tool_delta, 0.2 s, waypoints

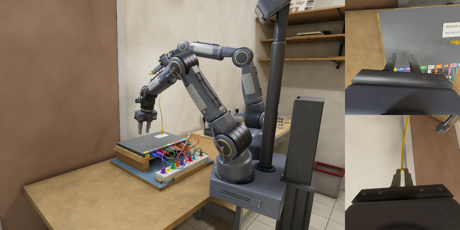R -106 21 1298, -77 60 24, -30 0 -95, 10. L -148 335 1141, -16 97 21, 79 0 62, 36. Base. Camera 543, 0 21 98, 100 -2 0

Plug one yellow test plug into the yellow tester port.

R595459474494515491490 L500500500 B501500500
